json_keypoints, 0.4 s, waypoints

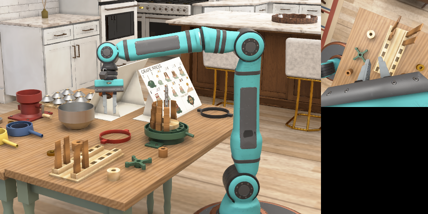R 530 283 229, -15 27 -95, 90 45 -1, 23. Camera -358 1987 798, 35 -89 -28, -93 -37 0
{"arm": {"points": [547.8, 251.0, 342.8, 510.8, 273.8, 228.9, 549.2, 292.9, 228.4]}}

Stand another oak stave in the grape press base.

{"arm": {"points": [569.6, 349.6, 311.5, 549.4, 389.8, 198.2, 592.3, 387.6, 197.9]}}
